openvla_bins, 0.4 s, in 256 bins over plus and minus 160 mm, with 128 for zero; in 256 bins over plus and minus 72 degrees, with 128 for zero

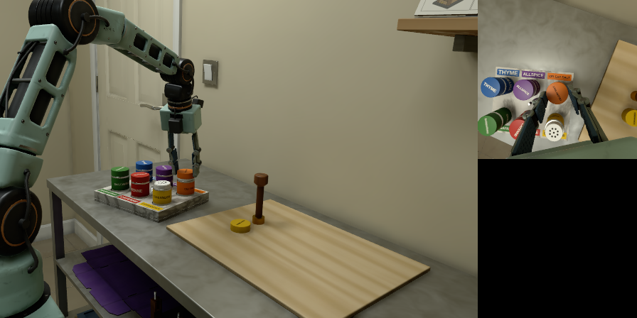R -151 24 1214, 2 88 47, 97 10 -22, 48. Base. Camera 450, 5 -97 -25

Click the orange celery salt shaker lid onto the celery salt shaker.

127 139 130 128 128 128 62 128 128 128
